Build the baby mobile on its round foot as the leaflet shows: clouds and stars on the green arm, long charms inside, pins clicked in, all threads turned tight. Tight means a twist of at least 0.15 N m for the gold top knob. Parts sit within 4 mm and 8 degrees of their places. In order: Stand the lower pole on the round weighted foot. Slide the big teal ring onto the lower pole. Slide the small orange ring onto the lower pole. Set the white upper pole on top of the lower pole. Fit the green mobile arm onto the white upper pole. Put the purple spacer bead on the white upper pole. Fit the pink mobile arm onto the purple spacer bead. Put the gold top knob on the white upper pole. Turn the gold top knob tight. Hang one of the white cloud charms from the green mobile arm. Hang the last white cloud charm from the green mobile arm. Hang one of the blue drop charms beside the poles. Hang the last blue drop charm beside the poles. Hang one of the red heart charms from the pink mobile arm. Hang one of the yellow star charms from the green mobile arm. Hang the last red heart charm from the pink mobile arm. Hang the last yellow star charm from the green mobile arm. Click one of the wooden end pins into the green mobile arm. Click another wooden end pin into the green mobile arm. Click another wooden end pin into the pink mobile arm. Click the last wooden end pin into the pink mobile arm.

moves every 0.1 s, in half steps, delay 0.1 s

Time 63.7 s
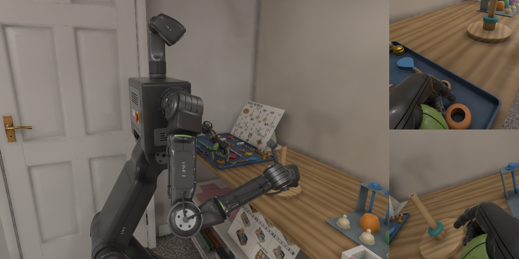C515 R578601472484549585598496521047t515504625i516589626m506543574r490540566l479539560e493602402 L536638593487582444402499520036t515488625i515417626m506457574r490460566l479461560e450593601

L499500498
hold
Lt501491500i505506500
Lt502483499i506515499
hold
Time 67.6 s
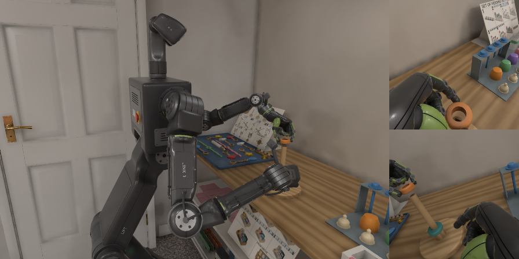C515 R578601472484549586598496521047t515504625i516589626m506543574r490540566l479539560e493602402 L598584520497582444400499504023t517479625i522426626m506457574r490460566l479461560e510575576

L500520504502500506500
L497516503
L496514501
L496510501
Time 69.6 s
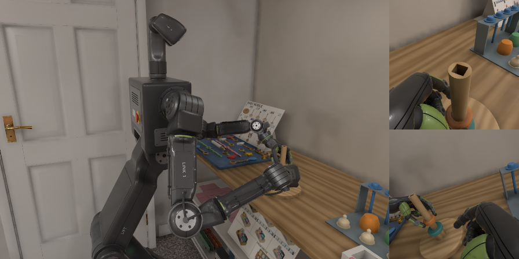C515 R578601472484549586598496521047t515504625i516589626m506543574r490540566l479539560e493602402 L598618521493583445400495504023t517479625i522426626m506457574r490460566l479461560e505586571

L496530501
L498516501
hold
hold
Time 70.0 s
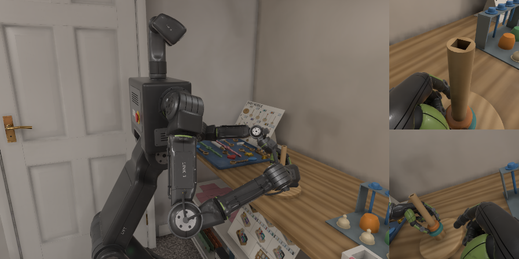C515 R578601472484549586598496521047t515504625i516589626m506543574r490540566l479539560e493602402 L598624521494583445400495504023t517479625i522426626m506457574r490460566l479461560e504588569

hold
Lt501495499i500505499
Lt500499500i500501500
Lt500502500i500498500
Lt500503500i500496500
Lt500509500i500493500
Lt499508500i497493500
Li495497500
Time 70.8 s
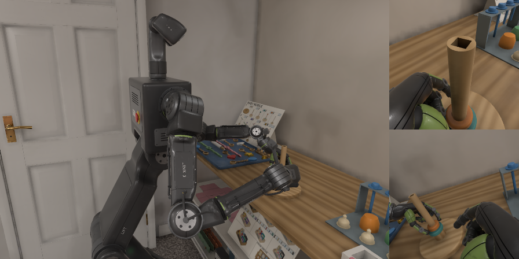C515 R578601472484549586598496521047t515504625i516589626m506543574r490540566l479539560e493602402 L598624521494583445400495504032t517486625i522420626m506457574r490460566l479461560e504588569

Lt499502500i495499500
L496496501i496500500
Lt499500500
hold
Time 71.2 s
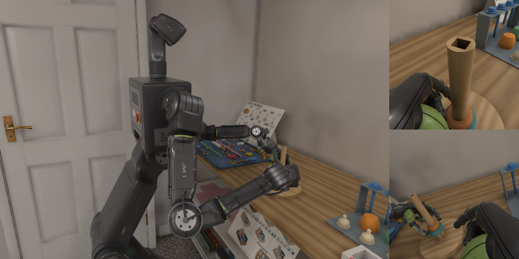C515 R578601472484549586598496521047t515504625i516589626m506543574r490540566l479539560e493602402 L598624521494583445400495504037t516489625i516418626m506457574r490460566l479461560e504588569

hold
L498474518
L499448535
L498430555
L493428569503500501500e501470551
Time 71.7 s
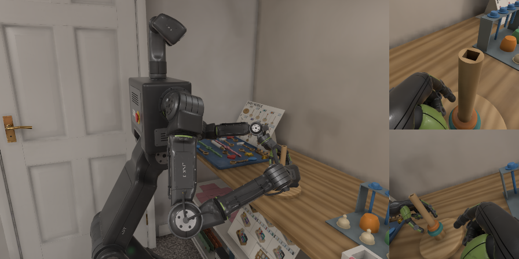C515 R578601472484549586598496521047t515504625i516589626m506543574r490540566l479539560e493602402 L598619525494583445400495504037t515489625i515418626m506457574r490460566l479461560e504586572

L476452591507496502500e482480563
L455484606511492502500
L444502614513490501500
L445506612513490501500
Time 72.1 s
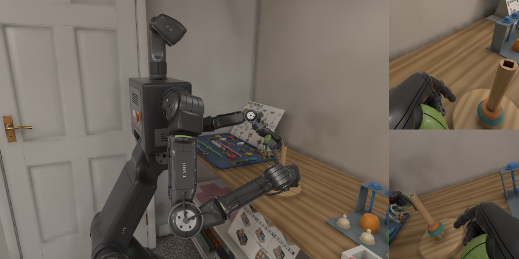C515 R578601472484549586598496521047t515504625i516589626m506543574r490540566l479539560e493602402 L594610544495586449400494500037t515489625i515418626m506457574r490460566l479461560e499583585

L454506595511492502500
L465504574510494503500
L481502540
L494498511
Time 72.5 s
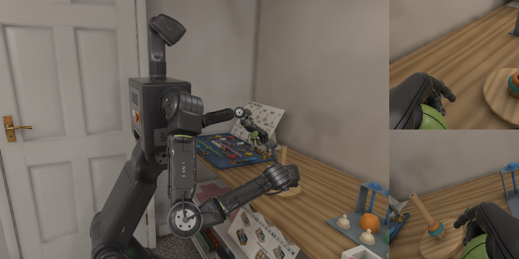C515 R578601472484549586598496521047t515504625i516589626m506543574r490540566l479539560e493602402 L584611565497590457400494493037t515489625i515418626m506457574r490460566l479461560e488583596

L498498501502500499500
hold
hold
hold
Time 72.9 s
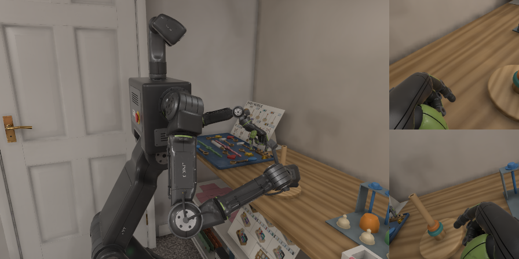C515 R578601472484549586598496521047t515504625i516589626m506543574r490540566l479539560e493602402 L583611567498591458400494493037t515489625i515418626m506457574r490460566l479461560e487583597

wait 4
Li500499500
Lt500505500i501493500m499499511
Lt500514501i504487501m498485535
Lt500520499i506480499m499463546
L497500499t500517497i506487499m501443535
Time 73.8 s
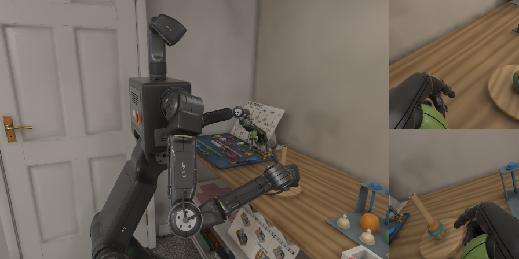C515 R578601472484549586598496521047t515504625i516589626m506543574r490540566l479539560e493602402 L583611567497591458400494493057t515500626i518406627m505450601r490460566l479461560e487583597

Li504492498m502455515
L498498501t500504499m501473502
hold
hold
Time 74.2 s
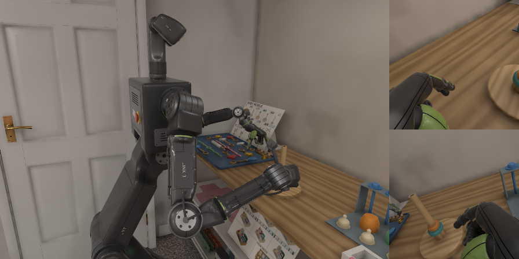C515 R578601472484549586598496521047t515504625i516589626m506543574r490540566l479539560e493602402 L583611567497591458400494493096t515512623i523396625m506395626r490460566l479461560e487583596

hold
L480500538504496500500t500489501i501512500m500512499
L460504578509492501500
L447506605511490502500t500486501i500511500m500511500
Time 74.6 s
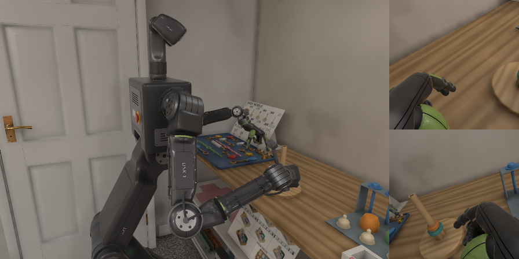C515 R578601471484549586598496521047t515504625i516589626m506543574r490540566l479539560e493602402 L581612572498592460401494490088t515506624i524404626m506401625r490460566l479461560e485583598

L444506614513490501500t500488500i500511500m500512500
L442506620516490502500t500487500i500512500m500512500
L443506619516490502500t500488500i500511500m500512500
L445506616515490500500t500489500i500512500m500512500
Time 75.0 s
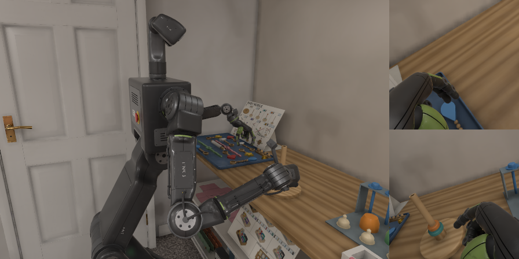C515 R578601472484549585598496521047t515504625i516589626m506543574r490540566l479539560e493602402 L569614597500595470402494482058t515490624i524419625m506416625r490460566l479461560e472580607

L443508619515490500500t500490500i500512500m500512500e446472532
L442508620516490502500t500491500i500506500m500511500
L442508620516490502500t500496500i500504500m500505500
L445508616516490502500t500497500m500503500
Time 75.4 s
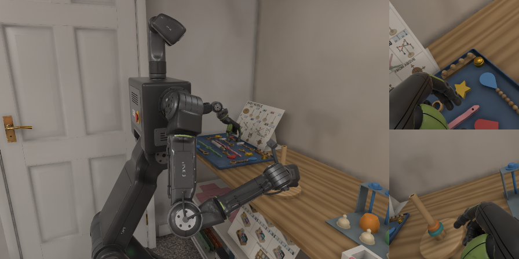C515 R578601472484549585598496521047t515504625i516589626m506543574r490540566l479539560e493602402 L557616624500598481403496474032t515478625i524430626m506430625r490460566l479461560e460575614

L445506616516488502500t500498499i500503499m500502499r500500499l500500499
L445506616515488500500t501486497i499508498m500508498r500499498l500500498
L444508614515490500500t500495499i500502499m500502499r500500499l500500499
L446516609516490502500t501489498i499505499m500505499r500499498l500500498
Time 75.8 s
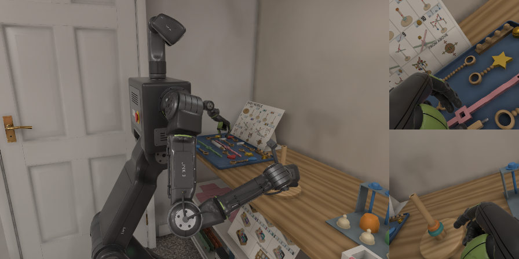C515 R578601472484549585598496521047t515504625i516589626m506543574r490540566l479539560e493602402 L545618650501600492406498466018t516470623i523436624m506436624r490460565l479461559e453571617

L453526598514492503500t499506501i501495501m500496501r500500501l500500501
L471544558509494501500
L490554519t499507502
L498538501
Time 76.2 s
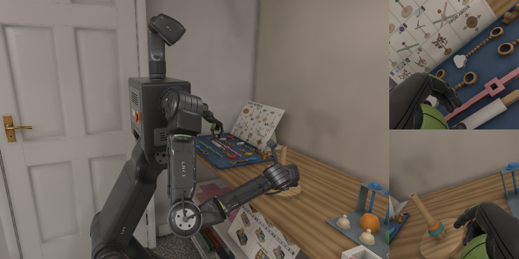C515 R578601472484549585598496521047t515504625i516589626m506543574r490540566l479539560e493602402 L537626668500600500408499461025t515473624i524433625m506433625r490460566l478461559e453570617

hold
L499498496
hold
hold
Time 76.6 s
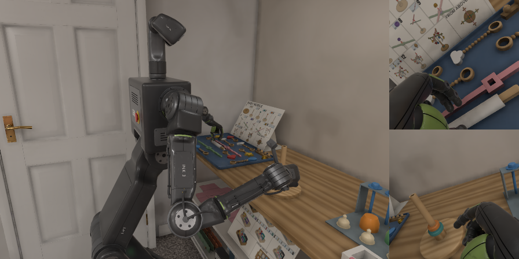C515 R578601472484549585598496521047t515504625i516589626m506543574r490540566l479539560e493602402 L537629668500600500408500461027t515474625i524432625m506432625r490460566l478461560e454572616

hold
L501496497
hold
L500496496
hold
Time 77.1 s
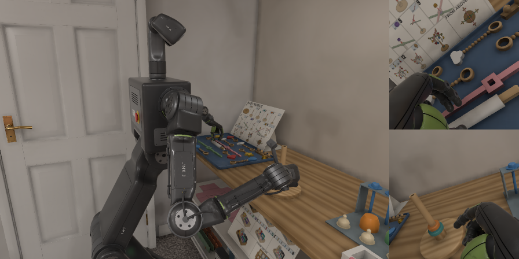C515 R578601472484549585598496521047t515504625i516589626m506543574r490540566l479539560e493602402 L537629668500600500408500461027t515474625i524432625m506432625r490460566l478461560e454572616

hold
hold
L497516497t500502500i500498501m500498501
L495534498
L495540498i500499500
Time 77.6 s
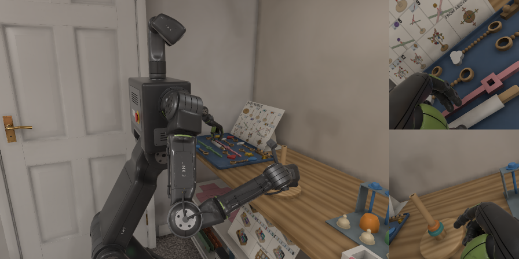C515 R578601472484549585598496521047t515504625i516589626m506543574r490540566l479539560e493602402 L537631667500600500408500461028t515474625i524431625m506432625r490460566l478461560e454573616

L497532499
L499518498
hold
hold
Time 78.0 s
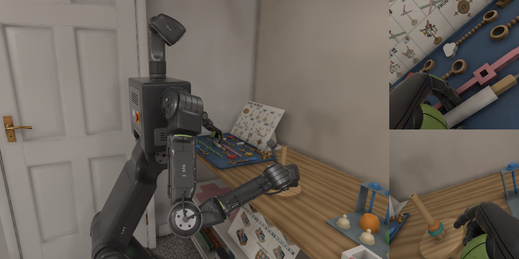C515 R578601472484549585598496521047t515504625i516589626m506543574r490540566l479539560e493602402 L537638667500600500408500461030t515476625i524430625m506431626r490460566l478461560e456575614

hold
Lt502490500i497508501m498510500
hold
Li498509499
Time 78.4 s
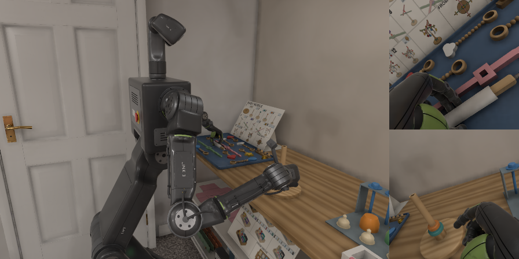C515 R578601472484549585598496521047t515504625i516589626m506543574r490540566l479539560e493602402 L537638667500600500408500461021t515471625i522434626m505436626r490460566l478461560e456575614

Lt501493499i499507498m500506498
Lt501488498i499510497m500508497
Lt501484496i499512496m500510496
Lt502479494i499513495m500511495
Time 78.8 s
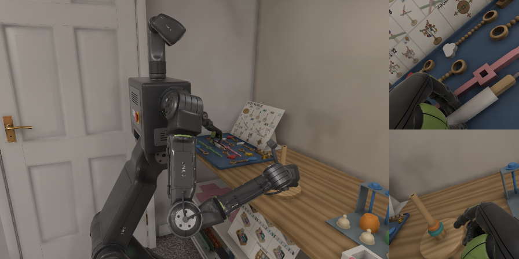C515 R578601472484549585598496521047t515504625i516589626m506543574r490540566l479539560e493602402 L537638667500600500408500461018t516471626i521438626m504439626r490460566l478461560e456575614

Lt502476492i499514495m501511494
Lt502475492i499515495
hold
hold
L499466498
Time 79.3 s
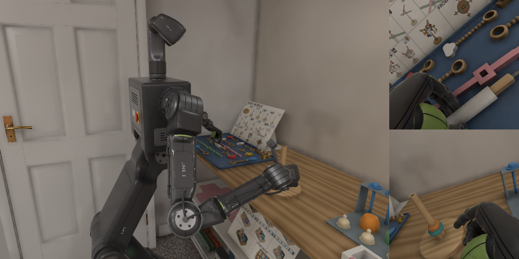C515 R578601472484549585598496521047t515504625i516589626m506543574r490540566l479539560e493602402 L537638667500600500408500461017t516471626i520439626m504440625r490460566l478461560e456575614

L500434494499500498500
L505410479492500497500
L512402454483498494500e479468519
L525402432473496491500e484472515
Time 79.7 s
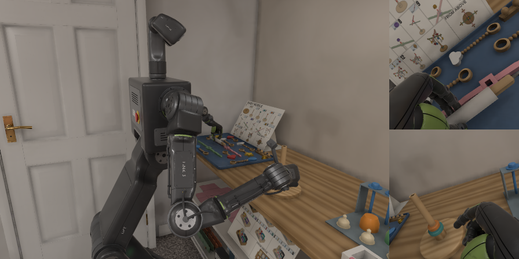C515 R578601472484549585598496521047t515504625i516589626m506543574r490540566l479539560e493602402 L537627665501600498408500461016t516472626i520440626m504441625r490460566l478461560e452572616

L531410415466496490500
L533416408464496490500
L532418406463496489500
L534422405465496488500
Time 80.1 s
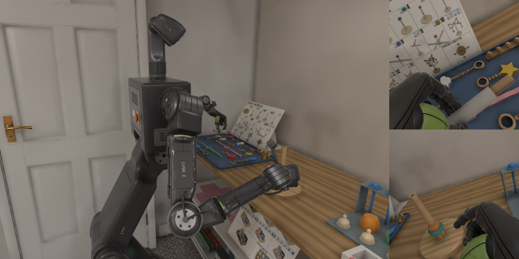C515 R578601472484549585598496521047t515504625i516589626m506543574r490540566l479539560e493602402 L544607648508597476409497458016t516472626i520440626m504441625r490460566l478461560e450567619

L535424403467494487500
L535430398468494489500
L535434396468494489500
L535438396470492488500
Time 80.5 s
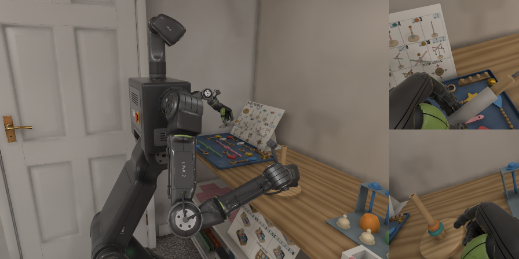C515 R578601472484549585598496521047t515504625i516589626m506543574r490540566l479539560e493602402 L552591626517587454411494455016t516472626i520440626m504441625r490460566l478461560e451568618

L534440394469490486500
L534444390469490486500
L533450388471492488500e523518489
L533454386471492488500e528522485
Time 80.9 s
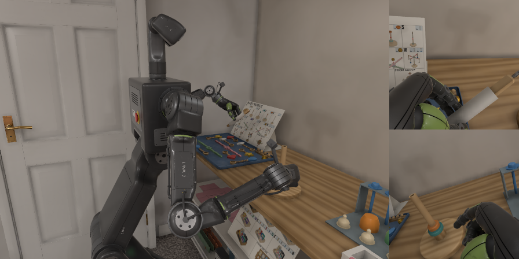C515 R578601472484549585598496521047t515504625i516589626m506543574r490540566l479539560e493602402 L560578603529573437413492451016t516472626i520440626m504441625r490460566l478461560e454571616

L533456386471490486500
L534462384473488485500
L533464382473488485500
L536468383472488483500
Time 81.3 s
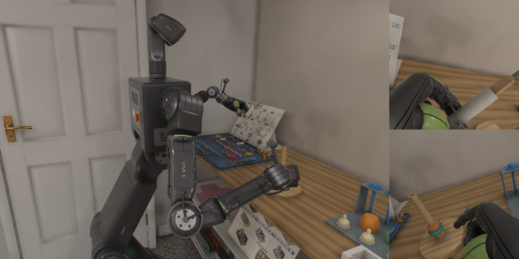C515 R578601472484549585598496521047t515504625i516589626m506543574r490540566l479539560e493602402 L568569577541555427416490446016t516472626i520440626m504441625r490460566l478461560e462578612

L540472383473486480500
L545476384475486480500
L549478384474486478500
L555484388477486475500
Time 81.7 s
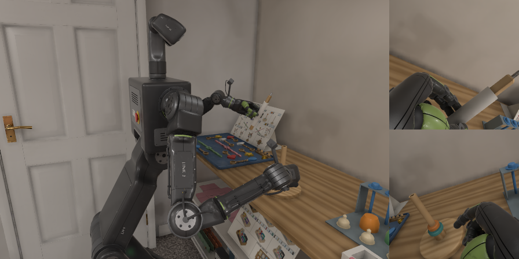C515 R578601472484549585598496521047t515504625i516589626m506543574r490540566l479539560e493602402 L578562552554533423421490440016t516472626i520440626m504441625r490460566l478461560e475590597

L560492390480484471500e546550377
L562502396482484471500e538530399
L559512408487488473500e527524404
L536532443493492483500e503524426
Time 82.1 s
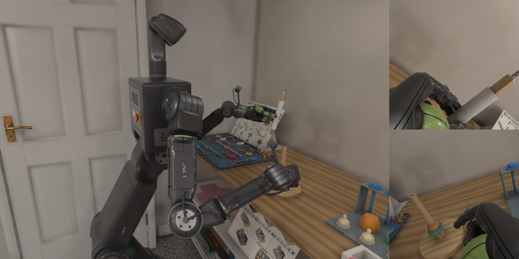C515 R578601471484549586598496521047t515504625i516589626m506543574r490540566l479539560e493602402 L592559528567509426426495433016t516472626i520440626m504441625r490460566l478461560e486600572

L511546479497496493500
L498534501
hold
hold
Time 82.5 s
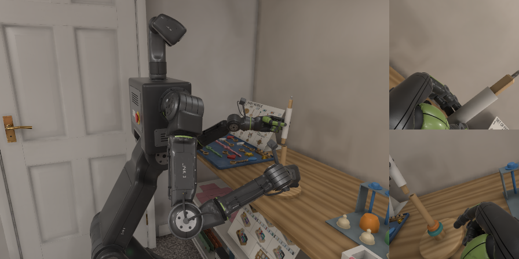C515 R578601472484549586598496521047t515504625i516589626m506543574r490540566l479539560e493602402 L597566520569501428428499431016t516472626i520440626m504441625r490460566l478461560e485604562

hold
hold
hold
L495498504
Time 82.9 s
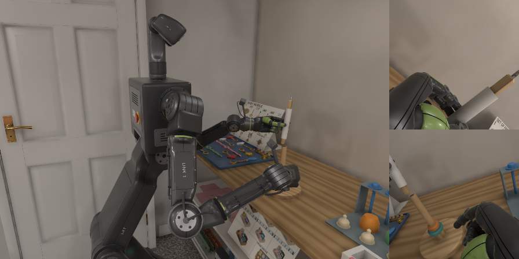C515 R578601472484549586598496521047t515504625i516589626m506543574r490540566l479539560e493602402 L597566520570501428428499430016t516472626i520440626m504441625r490460566l478461560e485604562

L496498506
hold
hold
hold
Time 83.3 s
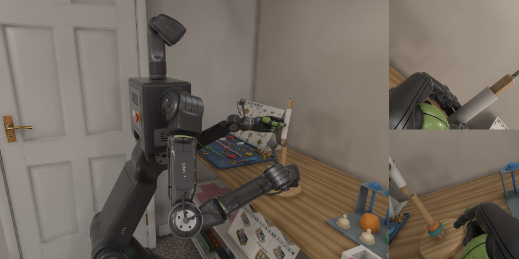C515 R578601472484549586598496521047t515504625i516589626m506543574r490540566l479539560e493602402 L597566520570501428428499430016t516472626i520440626m504441625r490460566l478461560e485604562

L497502503502510493500
L498508505501520487500
L497514508501514491500
L496516506
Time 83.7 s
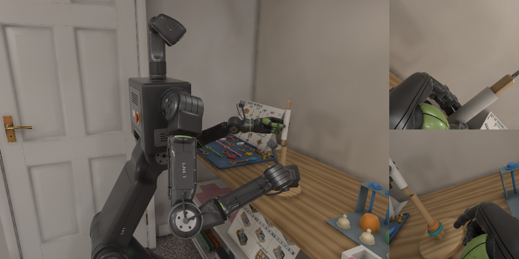C515 R578601472484549586598496521047t515504625i516589626m506543574r490540566l479539560e493602402 L597568521563498423423504437016t516472626i520440626m504441625r490460566l478461560e484603568

L496516500
L497512499
hold
hold
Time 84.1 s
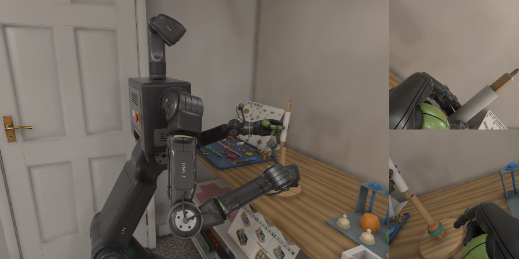C515 R578601471484549586598496521047t515504625i516589626m506543574r490540566l479539560e493602402 L597570521563497422422505437016t518471626i520439626m504441624r490460566l478461560e483603568

L499508503
hold
L499504503
L498492501
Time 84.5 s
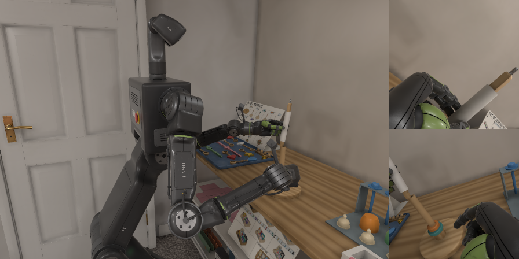C515 R578601472484549586598496521047t515504625i516589626m506543574r490540566l479539560e493602402 L597570521563497422422504437016t519471626i520439626m504441624r490460566l478461560e483604568

L498480501
L496480501
hold
hold
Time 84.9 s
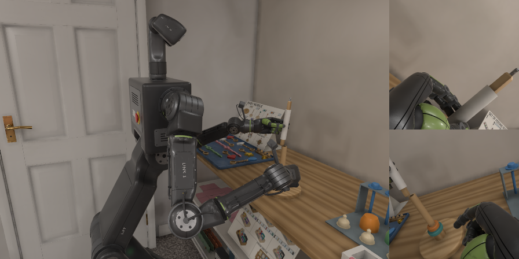C515 R578601472484549586598496521047t515504625i516589626m506543574r490540566l479539560e493602402 L597568521563498422422504437016t518471626i520439626m504441624r490460566l478461560e484603569

hold
hold
L497496499503500492500
L497496497509502484500
L494498496510500481500
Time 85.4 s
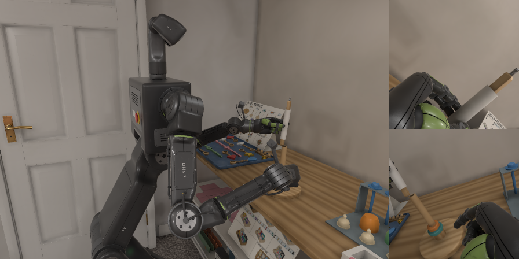C515 R578601472484549586598496521047t515504625i516589626m506543574r490540566l479539560e493602402 L597568521563497422422506437016t518471626i520439626m504441624r490460566l478461560e484603569

L495498498507500484500
L496496500503500492500
hold
hold
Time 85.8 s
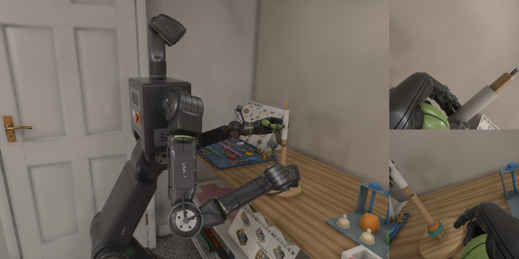C515 R578601472484549586598496521047t515504625i516589626m506543574r490540566l479539560e493602402 L596568520562495422423518438016t518471626i520439626m504441624r490460566l478461560e483604567

L503502507499498503500
L509506512497498503500
L506510509497498503500
L501512502
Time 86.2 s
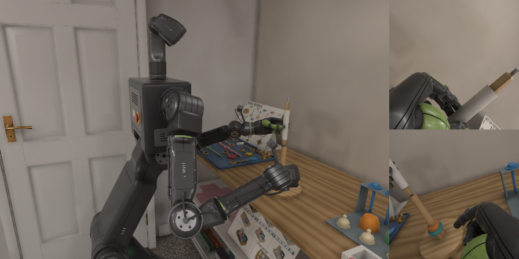C515 R578601472484549586598496521047t515504625i516589626m506543574r490540566l479539560e493602402 L598568521563495422424516437016t518471626i520439626m504441624r490460566l478461560e483604567

L498512501
L496510501
hold
hold
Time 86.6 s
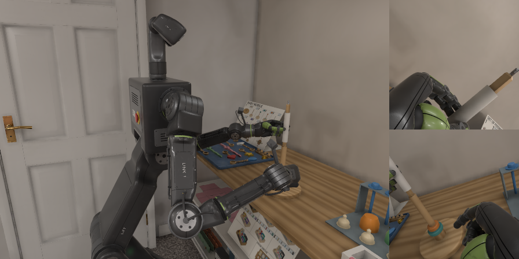C515 R578601472484549586598496521047t515504625i516589626m506543574r490540566l479539560e493602402 L598571521563496423424515437016t518471626i520439626m504441624r490460566l478461560e482605566

hold
L498510501
L498520501
L498522501
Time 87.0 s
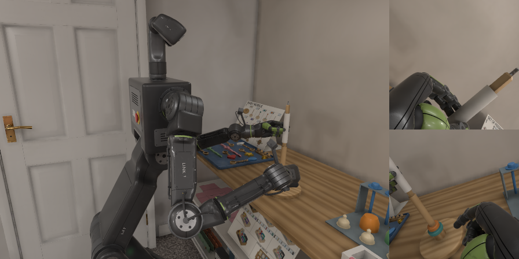C515 R578601472484549586598496521047t515504625i516589626m506543574r490540566l479539560e493602402 L598573522563496423424515437016t518471626i520439626m504441624r490460566l478461560e482605566

L498514501
L496506501
L496500501
L496498501500502500500
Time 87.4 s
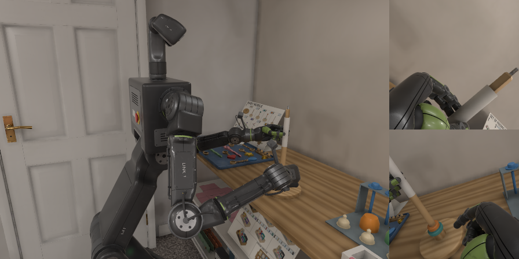C515 R578601472484549586598496521047t515504625i516589626m506543574r490540566l479539560e493602402 L598576521563496423424515437016t518471626i520439626m504441624r490460566l478461560e481606565

L498498501
hold
Lt497495499i501501500m500499501
Lt499498500m500500501
